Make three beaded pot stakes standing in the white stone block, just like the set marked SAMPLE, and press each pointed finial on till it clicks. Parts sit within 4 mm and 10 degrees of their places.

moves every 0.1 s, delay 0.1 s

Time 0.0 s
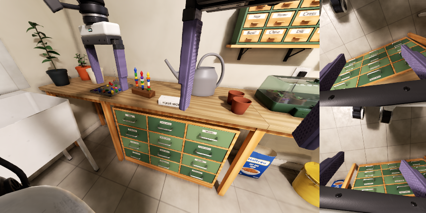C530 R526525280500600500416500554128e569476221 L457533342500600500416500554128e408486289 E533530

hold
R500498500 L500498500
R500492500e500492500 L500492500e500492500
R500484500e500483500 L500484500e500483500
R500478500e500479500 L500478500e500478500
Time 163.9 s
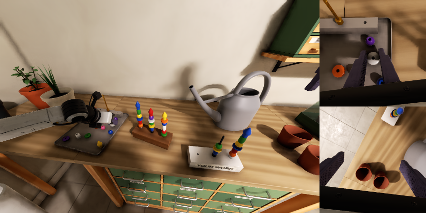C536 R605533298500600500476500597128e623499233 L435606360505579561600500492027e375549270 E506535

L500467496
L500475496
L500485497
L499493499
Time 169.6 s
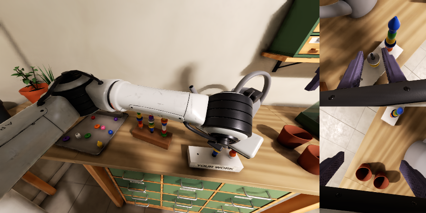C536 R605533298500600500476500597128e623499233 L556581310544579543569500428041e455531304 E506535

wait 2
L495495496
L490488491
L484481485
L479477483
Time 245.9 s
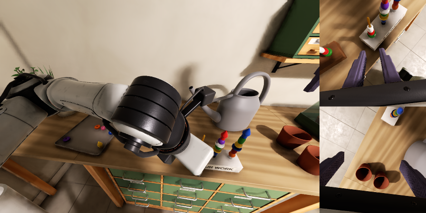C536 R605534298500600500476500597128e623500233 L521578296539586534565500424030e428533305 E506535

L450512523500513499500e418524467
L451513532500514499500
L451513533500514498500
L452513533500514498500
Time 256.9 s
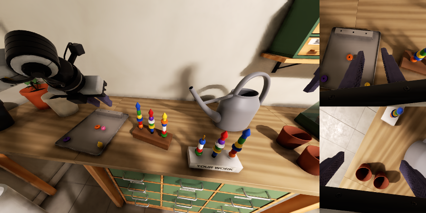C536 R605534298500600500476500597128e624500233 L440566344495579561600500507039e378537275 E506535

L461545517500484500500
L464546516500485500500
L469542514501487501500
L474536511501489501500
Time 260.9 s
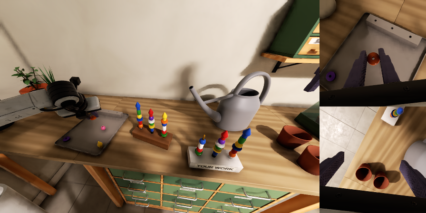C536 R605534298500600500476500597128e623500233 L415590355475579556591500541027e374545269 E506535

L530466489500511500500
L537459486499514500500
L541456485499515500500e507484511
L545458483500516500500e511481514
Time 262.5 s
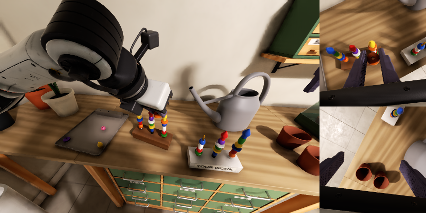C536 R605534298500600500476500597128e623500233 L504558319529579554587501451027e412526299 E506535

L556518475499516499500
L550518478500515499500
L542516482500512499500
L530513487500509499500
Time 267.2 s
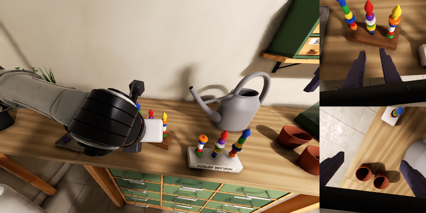C536 R605534298500600500476500597128e623500233 L487580314504582557600496498031e413525299 E506535

L465511508498482500500e483499492
L465511507498482500500e485504493
L466512507499482500500e485497491
L466512507499482501500e486495491
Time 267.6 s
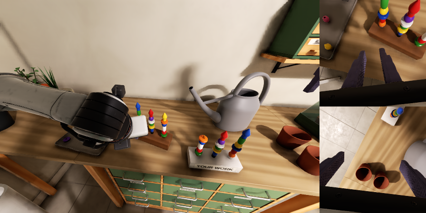C536 R605535298500600500476500597128e624500233 L471585317489584553597496526031e405524295 E506535

L466511507498482501500
L465511507498482500500
L465511506498482500500
L466511506499483500500
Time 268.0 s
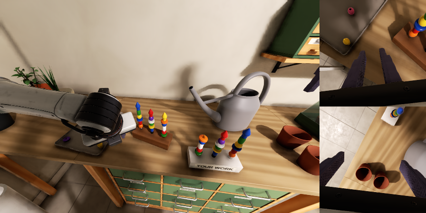C536 R605534298500600500476500597128e623500233 L456590320475585546586498551031e398525291 E506535

L466512506499483500500
L467511506499482500500
L470510505498484501500e490504493
L475508504499487501500
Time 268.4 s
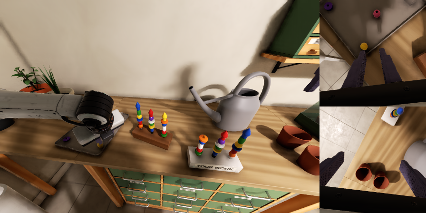C536 R605534298500600500476500597128e623500233 L441595323464586536569498573031e391529287 E506535

L483505503500491500500
L489504502499494500500
L494502501
L498500500500499500500
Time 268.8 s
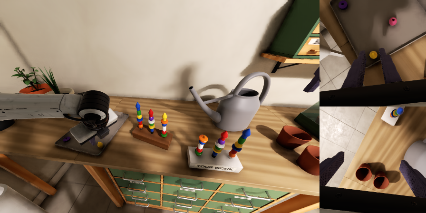C536 R605534298500600500476500597128e624500233 L432598324459587528557500582031e388531285 E506535

hold
L501500500
L500501501
L498507503
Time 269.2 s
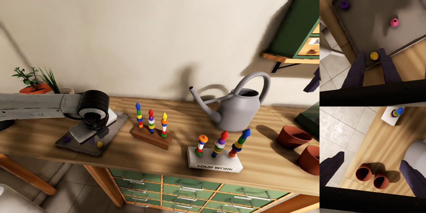C536 R605534298500600500476500597128e623500233 L432598324459587528556500583031e388531285 E506535

L496515504
L497521503
L499522501
L500518500
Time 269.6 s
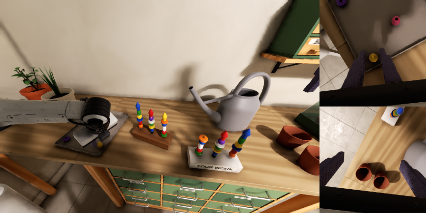C536 R605534298500600500476500597128e624500233 L431605325459587528556500583031e388534285 E506535

L500512500
L500506500
hold
L500500500
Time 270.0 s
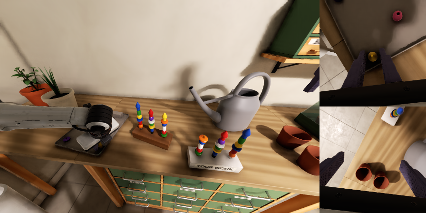C536 R605534298500600500476500597128e623500233 L431610326459587528556500583031e388536286 E506535

L500500500500500500469
hold
hold
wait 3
L500495500
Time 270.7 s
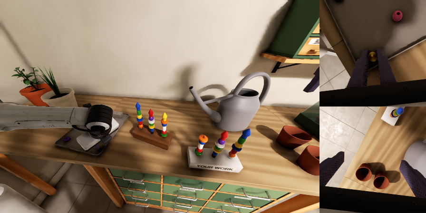C536 R605534298500600500476500597128e623500233 L431610326459587528556500583019e388536286 E506535

L500486500
L501476499e500487498
L503467498e501483498
L504467498e502485499
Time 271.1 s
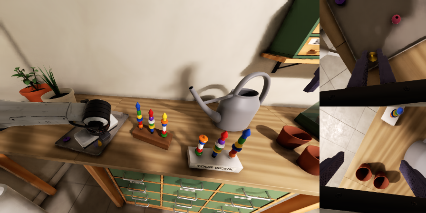C536 R605534298500600500476500597128e624500233 L431604325459587528556500583019e388533285 E506535

L503474498e502486499
L502484498e502488499
L501494499e501495500
Le500498500
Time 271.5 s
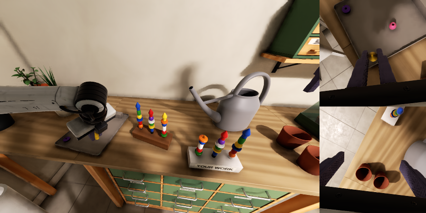C536 R605534298500600500476500597128e623500233 L432592324459587528556500583019e388527284 E506535

hold
hold
L505499499500503500500
L511497498500506500500
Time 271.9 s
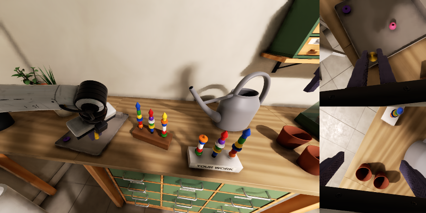C536 R605534298500600500476500597128e623500233 L432592325459587528556500583019e388526284 E506535

L518495498500509500500
L524494497500512500500
L530493496500515500500
L534492496500517500500
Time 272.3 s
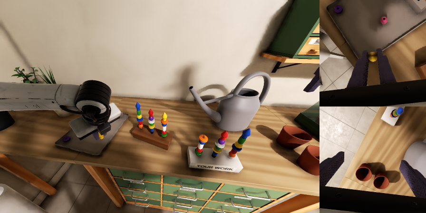C536 R605534298500600500476500597128e623500233 L440590323463587533567500574019e391525287 E506535

L535492495500518500500
L535492495500518499500
L535492495500517499500e516489507
L535492495500517500500
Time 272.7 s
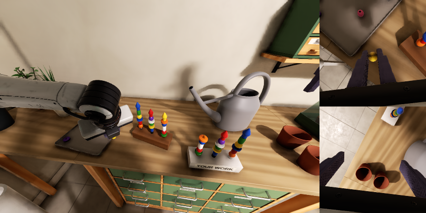C536 R605534298500600500476500597128e623500233 L455586321473586542584500554019e398522291 E506535

L535492494500518500500
L536492494499518499500
L535492494500517499500
L535492494500517500500
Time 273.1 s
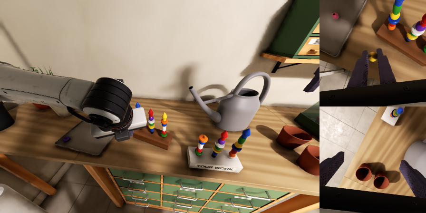C536 R605534298500600500476500597128e623500233 L471583319485587548596500529019e406518294 E506535

L536491494500518500500
L536491494500518500500
L535492494500518499500
L535492494500518499500e515493502
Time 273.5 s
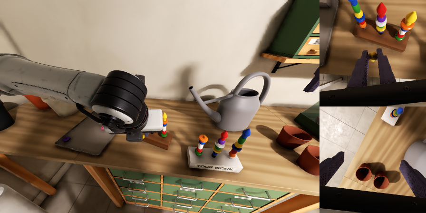C536 R605534298500600500476500597128e623500233 L487579316498587550600501503019e414516297 E506535

L535492493500517500500e516494503
L536492493500517500500e517497504
L536492493500518499500
L535492492500518499500
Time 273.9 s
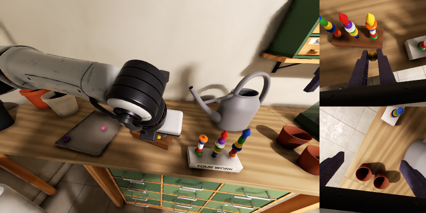C536 R605534298500600500476500597128e623500233 L502575313511587549597501476019e422514299 E506535

L535492492500518499500
L535492492500518500500
L535492492500517500500
L534491492500517499500
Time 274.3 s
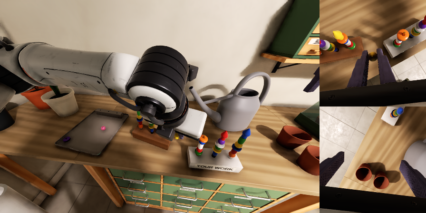C536 R605534298500600500476500597128e623500233 L518572310524587544587501451019e429514300 E506535

L531492493500516499500
L526494494500513499500
L518496496500509500500
L511497497500506500500
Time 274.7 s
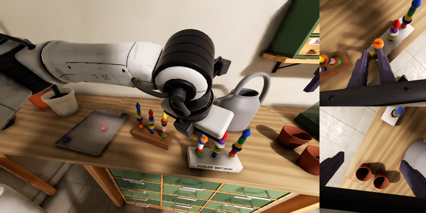C536 R605534298500600500476500597128e623500233 L532568307534587537573500432019e436515302 E506535

L506498499
L502500500
hold
hold
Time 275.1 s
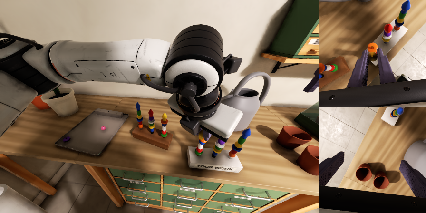C536 R605534298500600500476500597128e623500233 L535568306536587535569500428019e438516302 E506535

L505500505
L511501510
L512502512
L510502511
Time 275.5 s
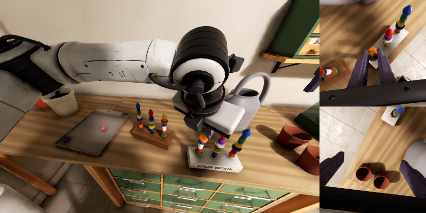C536 R605534298500600500476500597128e623500233 L538568309536587534569500428019e440516302 E506535

L506503506
L502505502
L500507500
L500508500
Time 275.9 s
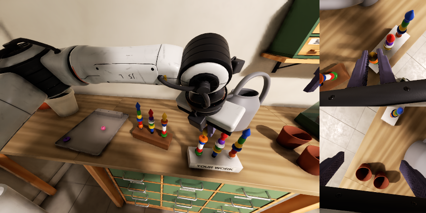C536 R605534298500600500476500597128e623500233 L540570311536587535569500428019e442517302 E506535

L500508500
L500507500
L500507501
L500508501
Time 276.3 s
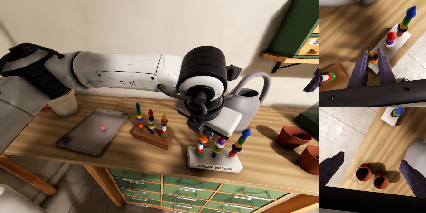C536 R605534298500600500476500597128e623500233 L540573311536587535569500428019e442519303 E506535

L500509500
L499512499
hold
L499510500
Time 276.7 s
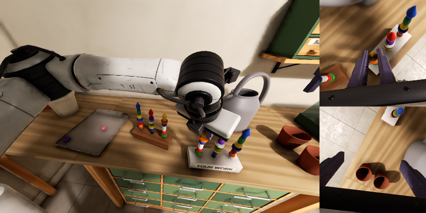C535 R606534298500600500476500597128e624500233 L540574311537586536569500428019e442520303 E506535

L500506500
L500501500
L500496500
L500492500
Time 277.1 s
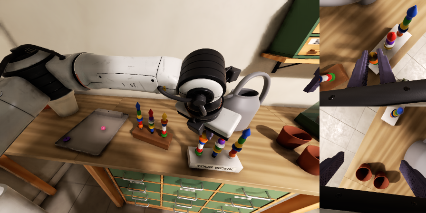C536 R606534298500600500476500597128e623500233 L540573311536586535569500428019e442519303 E506535

L500492500
hold
hold
hold
L499502500
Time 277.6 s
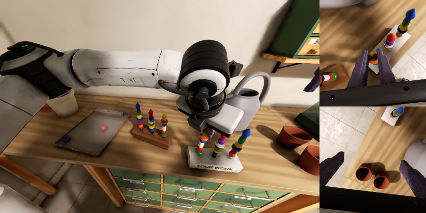C536 R605534298500600500476500597128e623500233 L540571311536587535569500428019e443518303 E506535

L500504500
L500505500e499499500
L500504500500500500514
L500502500
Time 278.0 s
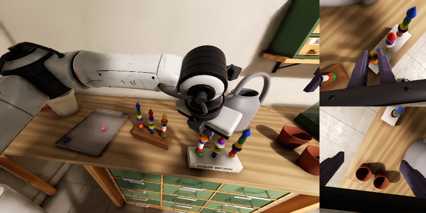C536 R605534298500600500476500597128e623500233 L540573311536587535569500428019e443519303 E506535

hold
hold
hold
hold
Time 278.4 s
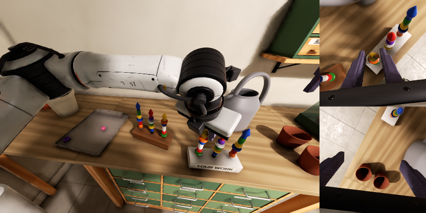C536 R605534298500600500476500597128e624500233 L540573311536587535569500428033e442519303 E506535

hold
L495495495
L489488490
L482480484
L477475481
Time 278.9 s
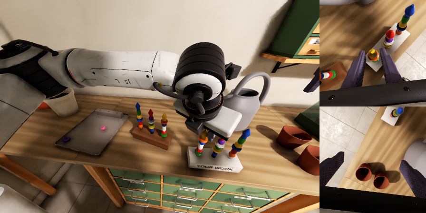C536 R605534298500600500476500597128e623500233 L538571309536586535569500428033e440517302 E506535

L469470484
L461468489500500501540
L454466495499500501540
L451466499499500501540
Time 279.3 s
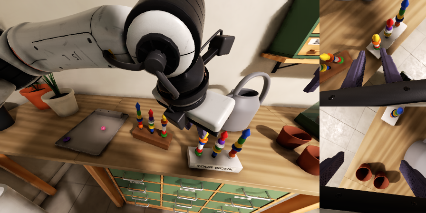C536 R605534298500600500476500597128e623500233 L525558302536586535569500428033e429511299 E506535

L454469501499500501540
L460474502500500501540
L471481501500500501540
L481488501499500500540
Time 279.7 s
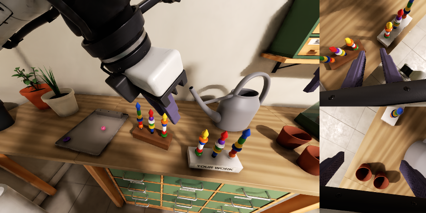C536 R605534298500600500476500597128e624500233 L505544302536586535569500428033e411510293 E506535

L491494501499500500540
L497499500500500501540
L500500500500500501540
L501500500500500500523
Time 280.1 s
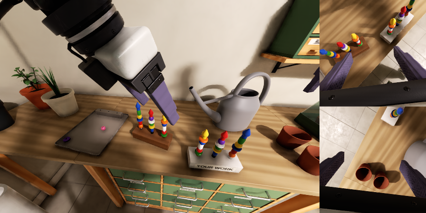C536 R605534298500600500476500597128e624500233 L500541302536587534569500428105e407511291 E506535

hold
hold
hold
hold
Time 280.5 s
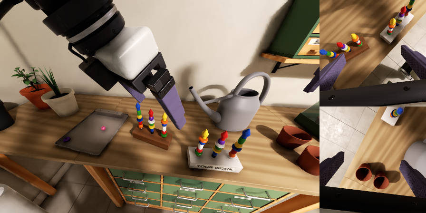C536 R605534298500600500476500597128e624500233 L500541302536587534569500428128e407511291 E506535

hold
hold
hold
hold
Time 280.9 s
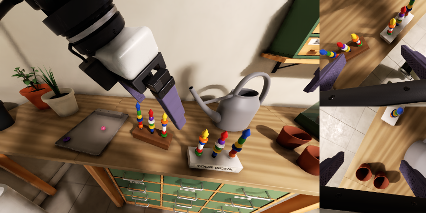C536 R605534298500600500476500597128e624500233 L500541302536587534569500428128e407511291 E506535

hold
hold
hold
hold
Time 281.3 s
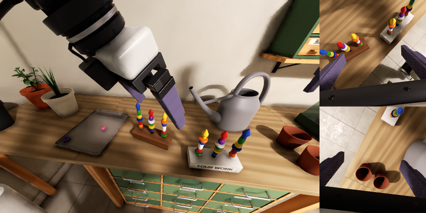C536 R605534298500600500476500597128e624500233 L500541302536587534569500428128e407511291 E506535

done
